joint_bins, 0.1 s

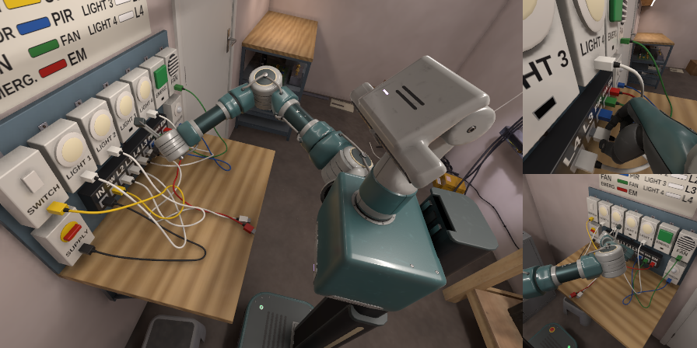R joints 105 42 -124 96 -129 83 -15, 656 -285 125, 58 -1 -81, -1 -100 1, 9, tips 16 29 124, 15 61 126, 7 45 63, -10 43 56, -22 42 51. Torso joints 701. Base. Camera 253 312 738, 3 -71 -71, -97 -19 15

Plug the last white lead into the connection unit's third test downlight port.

128 127 128 127 128 128 128 0 127 127 128 128 128 128 128 128 128 128 128 128 128 128 128 128 128 128 128
